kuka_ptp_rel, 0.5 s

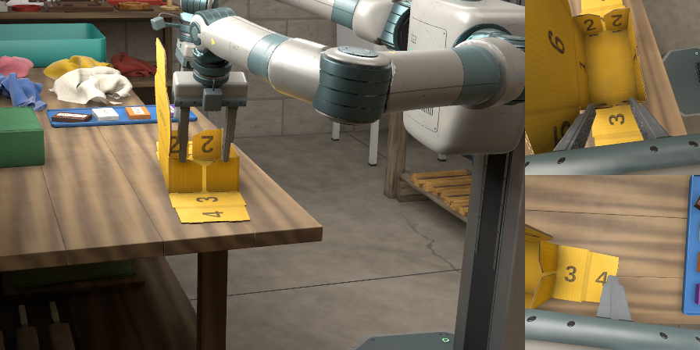R joints 109 49 -106 113 92 -80 62, 593 -268 72, 16 -1 -99, 1 -100 1, 0. L joints 94 37 -86 106 101 -78 -22, 588 91 82, 1 -32 -95, -100 -1 -1, 69. Torso joints 533. Base. Camera 816 1655 549, -20 -93 -30, -98 20 3

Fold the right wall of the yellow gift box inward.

R: PTP_REL {A1 -1.57, A2 -0.66, A3 -0.77, A4 -4.03, A5 2.77, A6 -2.39, A7 -4.05}
L: PTP_REL {A1 0.01, A2 0.02, A3 0.00, A4 0.06, A5 -0.01, A6 0.01, A7 0.03}
L: GRIP(69.7)
